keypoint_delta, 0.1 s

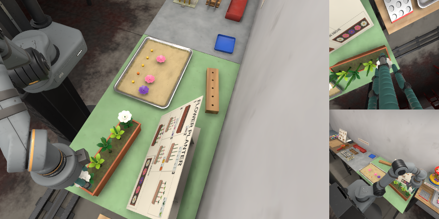R -244 676 115, 1 100 -1, -10 0 -99, 49. Base. Camera 871, 3 88 48, 100 -3 0

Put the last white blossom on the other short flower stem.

R489504512499500493501500508 B500500500
